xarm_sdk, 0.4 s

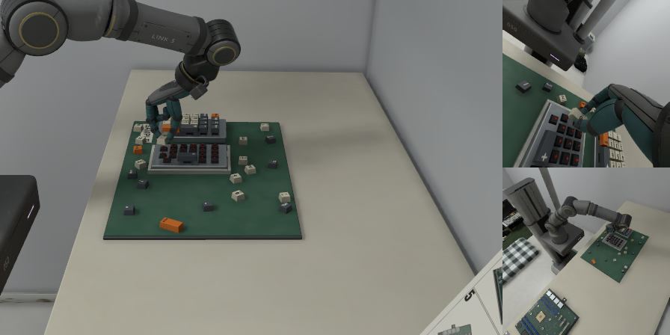R 420 207 65, 0 0 -100, -94 34 0, 4, tips 13 28 104, 14 51 105, 5 38 53. Base. Camera 520 -911 607, 5 87 -48, 100 -4 3
arm.set_servo_cartesian([420.0, 207.0, 64.9, -179.8, -0.1, -109.9])
arm.set_gripper_position(42)
arm.move_thumb(13.0, 27.9, 104.0)
arm.move_index(13.6, 50.8, 104.7)
arm.move_middle(5.3, 38.0, 52.9)
base.move(0.0, 0.0, 0.0)

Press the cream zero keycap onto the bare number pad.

arm.set_servo_cartesian([416.7, 223.9, 58.3, -179.7, -0.1, -91.2])
arm.set_gripper_position(0)
arm.move_thumb(13.7, 37.0, 100.7)
arm.move_index(14.8, 42.0, 101.6)
arm.move_middle(5.3, 38.0, 52.8)
base.move(0.0, -0.2, 0.0)
